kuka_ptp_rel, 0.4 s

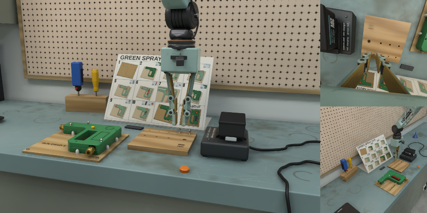R joints 14 53 88 0 39 -14, 884 -211 71, 0 0 -100, -1 100 0, 20. Torso joints 164. Camera -65 -394 349, 94 25 -24, 26 -97 1

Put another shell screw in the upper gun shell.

PTP_REL {A1 0.00, A2 1.08, A3 0.06, A4 -0.02, A5 -1.14, A6 0.02}
